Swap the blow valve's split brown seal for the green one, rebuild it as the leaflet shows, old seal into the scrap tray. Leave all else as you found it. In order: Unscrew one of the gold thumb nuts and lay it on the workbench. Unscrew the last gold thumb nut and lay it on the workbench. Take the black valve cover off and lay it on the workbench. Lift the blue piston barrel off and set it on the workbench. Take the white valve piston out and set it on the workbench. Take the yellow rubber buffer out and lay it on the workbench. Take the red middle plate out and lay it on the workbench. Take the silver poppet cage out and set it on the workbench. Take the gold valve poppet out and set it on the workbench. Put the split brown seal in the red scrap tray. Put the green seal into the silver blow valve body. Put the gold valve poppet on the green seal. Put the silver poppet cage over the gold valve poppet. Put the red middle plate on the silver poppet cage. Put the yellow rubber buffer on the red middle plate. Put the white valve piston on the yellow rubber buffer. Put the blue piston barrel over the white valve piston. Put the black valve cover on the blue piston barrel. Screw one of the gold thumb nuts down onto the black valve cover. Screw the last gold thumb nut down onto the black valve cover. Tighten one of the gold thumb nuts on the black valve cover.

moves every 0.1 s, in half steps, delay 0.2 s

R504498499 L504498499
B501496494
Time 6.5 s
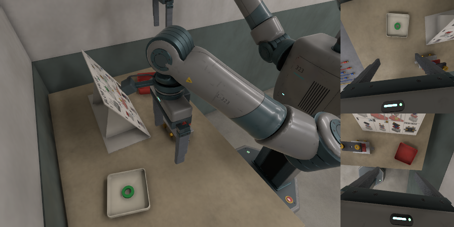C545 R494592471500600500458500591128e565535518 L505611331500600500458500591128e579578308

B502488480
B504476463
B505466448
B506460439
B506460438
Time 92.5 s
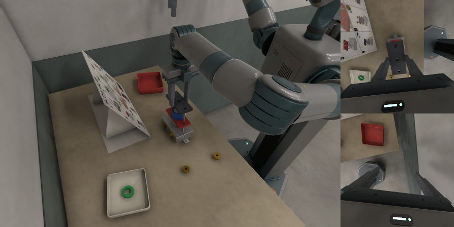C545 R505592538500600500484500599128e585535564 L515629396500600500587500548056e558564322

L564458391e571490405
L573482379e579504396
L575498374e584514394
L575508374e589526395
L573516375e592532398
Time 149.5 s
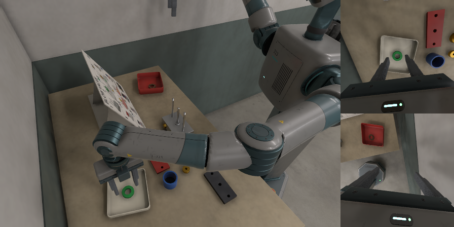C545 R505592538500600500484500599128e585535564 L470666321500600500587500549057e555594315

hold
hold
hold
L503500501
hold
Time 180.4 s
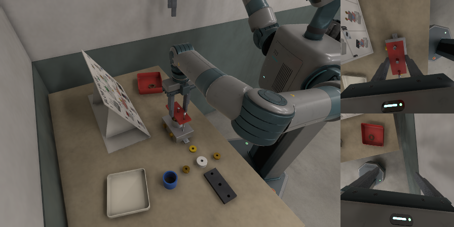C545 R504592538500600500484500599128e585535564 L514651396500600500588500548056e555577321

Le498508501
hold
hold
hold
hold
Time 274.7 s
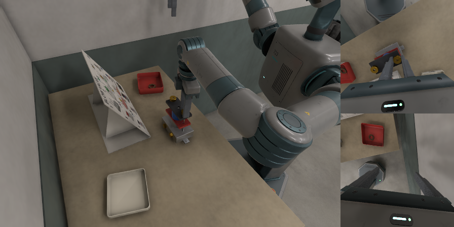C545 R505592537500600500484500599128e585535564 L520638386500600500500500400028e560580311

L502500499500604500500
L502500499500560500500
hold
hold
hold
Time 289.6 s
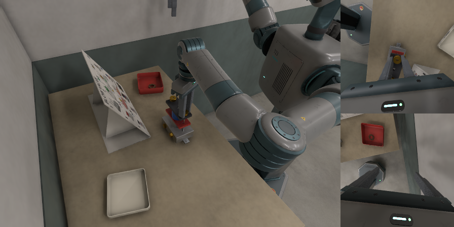C545 R505592538500600500484500599128e585535564 L520639386500600500438500422028e559583311

L502498499
hold
hold
L504498499501468502500
L504498499500422500500
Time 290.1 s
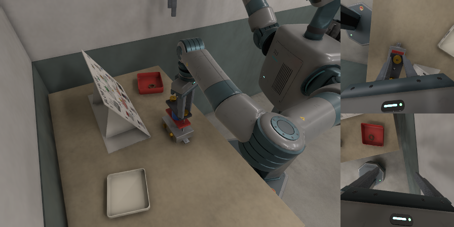C545 R505592538500600500484500599128e585535564 L520639386500600500438500422038e559583311

L501500497500380500500e503486501
L501500497500358500500
L501498497500350500500e505474502
L504498499500346500500
L504496499501346502500
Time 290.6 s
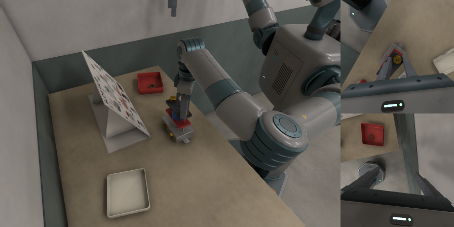C545 R505592538500600500484500599128e585535564 L520639386500600500494500400038e560581311

L504498499500346500500e505474502
L502498499500344500500
L501498497500342500500
L504498499500340500500e506472504
L504498499500338500500
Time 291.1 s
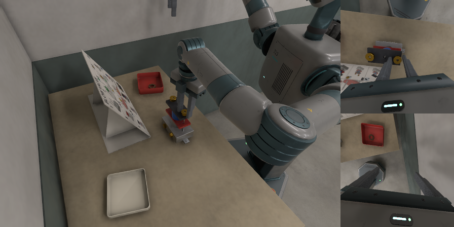C545 R505592538500600500484500599128e585535564 L520639386500600500583500444038e561575312

L504498499500338500500e508466505
L503498497501338502500
L503498497500338500500
L502498499501338502500e507468508
L502498499502336499500
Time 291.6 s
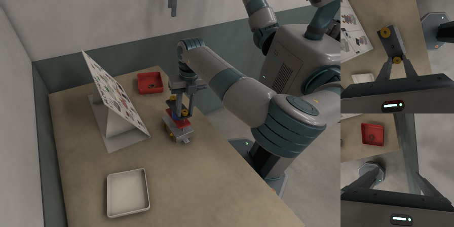C545 R505592538500600500484500599128e585535564 L520639386500600500588500548038e563569312

L502498499500336500500e508464510
L503498497502336499500
L503498497500338500500e510462511
L503498497500338500500
L504498499500338500500e510458515
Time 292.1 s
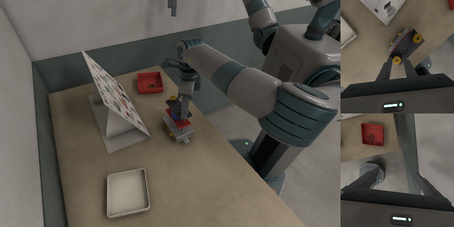C545 R505592538500600500484500599128e585535564 L520639386500600500508500600038e564564314

L502498499501338502500
L502498499501338502500
L501498497501356502500e511462517
L503498497502400499500
hold
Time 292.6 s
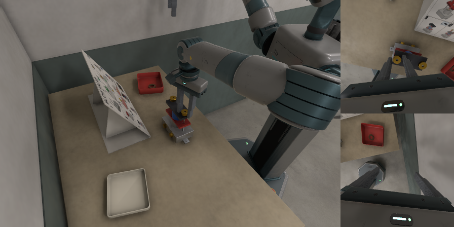C545 R505592538500600500484500599128e585535564 L520639386500600500410500544038e567554317

L502498499500478500500
hold
L502498499
hold
hold
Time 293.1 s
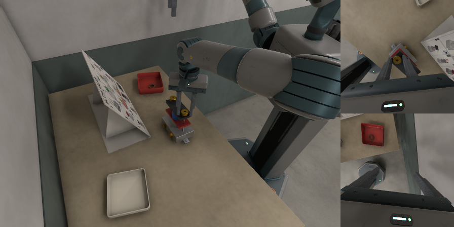C545 R505592538500600500484500599128e585535564 L520639386500600500401500512038e568552318

hold
hold
L503496497
hold
hold
L504498499
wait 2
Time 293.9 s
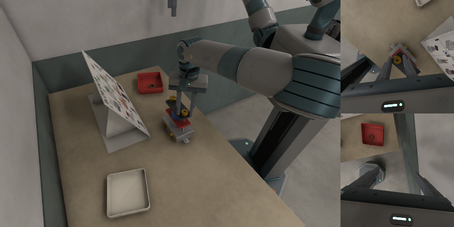C545 R505592538500600500484500599128e585535564 L520639386500600500401500512038e568552318

L504498499501500502484
hold
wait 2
L504498499500518500500
L504498499500560500492
L504500499500604500500e487534488
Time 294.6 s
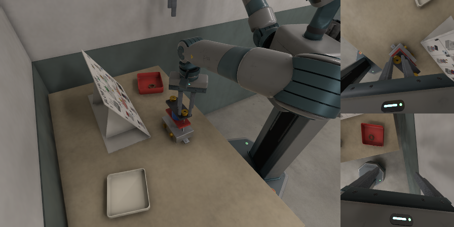C545 R504592538500600500484500599128e585535564 L520639386500600500401500512028e568552317

L504500499500636500500
L504500499500650500500
L504500499500654500500e485544488
L504500499499656498500
L504500499499656498500
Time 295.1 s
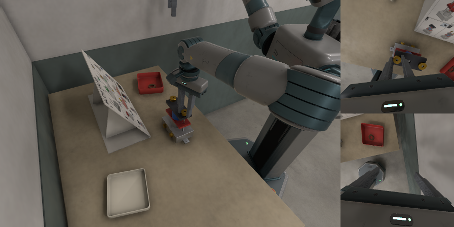C545 R504592538500600500484500599128e585535564 L520639386499600500434500575028e566559314

L504500499500656500500e488538492
L504500499500656500500
L504500499498656501500
L504500499498656501500e488536496
L504500499498656501500
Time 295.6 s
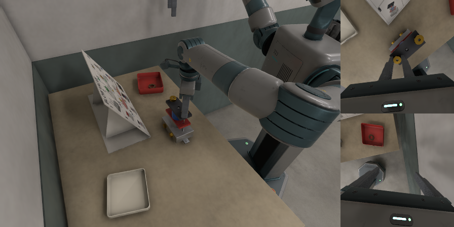C545 R504592538500600500484500599128e585535564 L520639386500600500533500594028e564566312

L504500499498656501500
L504500499500656500500e489534498
L504500499500656500500
L504500499500656500500e491528499
L504500499500656500500
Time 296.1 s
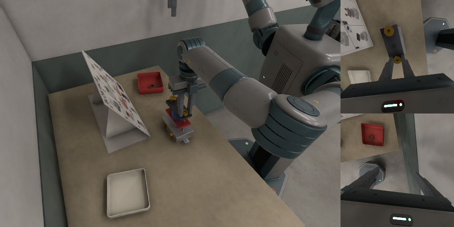C545 R504592538500600500484500599128e585535564 L520639386500600500596500529028e563571312

L504500499500638500500
L504500499500594500500
L504500499500552500500
hold
hold
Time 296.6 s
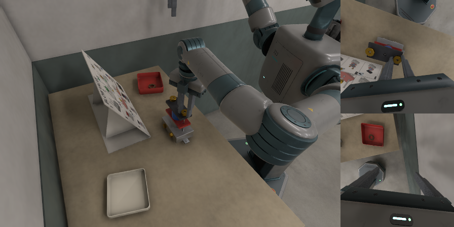C545 R505592538500600500484500599128e585535564 L520639386500600500576500435028e561577311

hold
hold
L504500499500518500490
L504500499500538500500e498504501
L504500499500554500500
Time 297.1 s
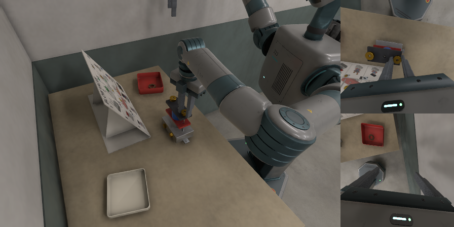C545 R505592538500600500484500599128e585535564 L520639386500600500572500431028e561577311

L504500499500562500500
L504500499500564500500
L504500499500564500500
L504500499500564500500
L504500499500566500500e496510501
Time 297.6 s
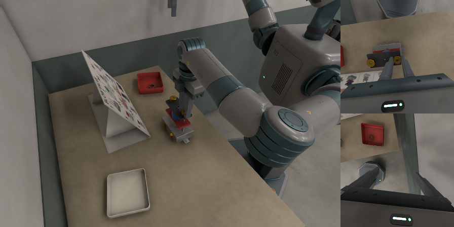C545 R505592538500600500484500599128e585535564 L520639386500600500543500410028e561579311

L504500499500566500500
L504500499500566500500
L504500499500566500500
L504500499500566500500
L504500499500566500500
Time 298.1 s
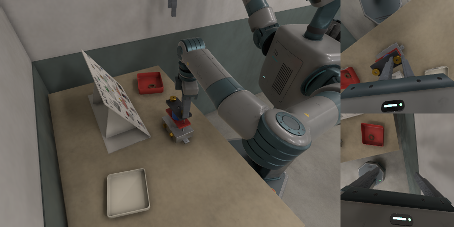C545 R505592538500600500484500599128e585535564 L520639386500600500501500400028e560581311

L504500499500564500500e495510504
L504500499500552500500
L502500499500540500500
L502500499501530502500
L500500500501526502500
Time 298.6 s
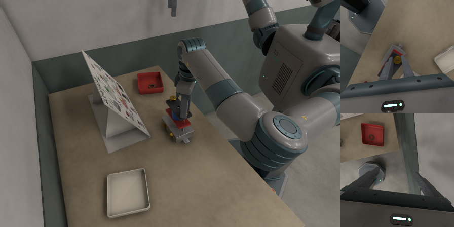C545 R505592538500600500484500599128e585535564 L520639386500600500465500407028e560582311

L502500499500524500500
L502500499500524500500
L502500499500534500500
L502500499500546500500
L502500499500546500500
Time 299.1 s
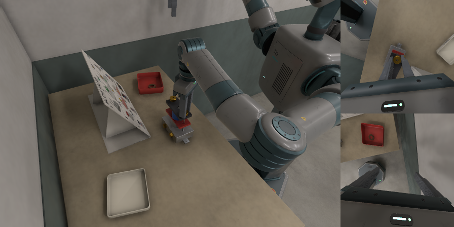C545 R505592538500600500484500599128e585535564 L520639386500600500447500415027e559584311

L502498499500494500500
hold
hold
L503498497
hold
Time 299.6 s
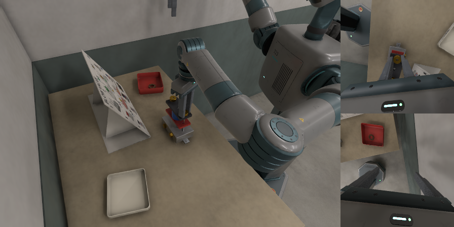C545 R505592538500600500484500599128e585535564 L520639386500600500439500421027e559584311

L503498497500496500515
hold
hold
hold
L502494499
